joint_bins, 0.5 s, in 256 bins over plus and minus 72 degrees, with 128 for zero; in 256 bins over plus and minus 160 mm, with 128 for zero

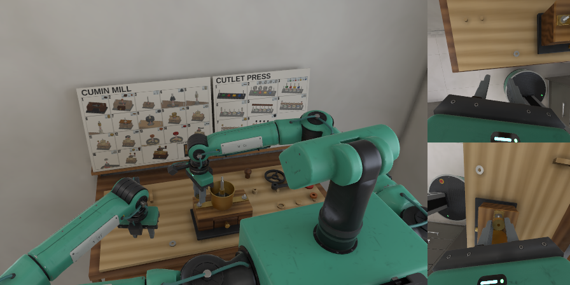R joints 100 -3 -101 79 -78 81 -26, 550 153 142, 0 0 -100, 96 27 0, 27. L joints 98 86 -92 138 -94 81 34, 414 359 164, 24 -8 -97, -30 -95 0, 40. Torso joints 641. Camera -290 343 932, 80 -23 -55, -27 -96 0

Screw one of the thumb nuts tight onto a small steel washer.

127 127 127 128 127 127 128 1 128 128 128 128 128 128 128 92 128
